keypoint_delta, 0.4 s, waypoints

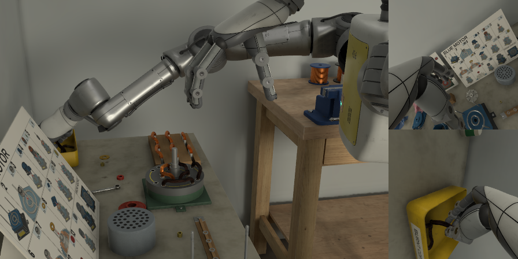R -406 501 1233, -27 62 74, -80 28 -52, 5, tips 17 39 135, 26 60 136, 7 61 135, -11 47 60. L 59 191 669, 0 100 0, 97 0 24, 104, tips 9 10 133, 25 -112 135, 6 -113 135, -11 -113 131. Base. Camera 566, 0 35 94, 100 0 0

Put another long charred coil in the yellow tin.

R499500500505500502498502498t500498500i500502500m500503500r500500500 L500500500500500500500500500 B500500500
